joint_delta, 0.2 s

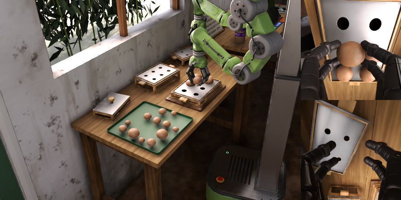R joints 30 -23 81 47 131 133 -64, 428 -398 131, 0 1 -100, -97 26 0, 54, tips 18 -35 146, 18 35 146, -18 34 146, -18 -35 146. L joints -30 -37 52 98 118 149 -46, 316 62 99, 1 1 -100, 97 -26 0, 35, tips 19 25 146, 18 -26 146, -18 -26 146, -18 25 146. Torso joints 745. Base. Camera -37 1559 960, 33 -78 -54, -93 -36 -5

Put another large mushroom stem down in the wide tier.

R500501499500500500501501t500501500i500499500m500500500r500500500 L448502460530518484562485t500496499i500507498m500507498r500493498 B500500500
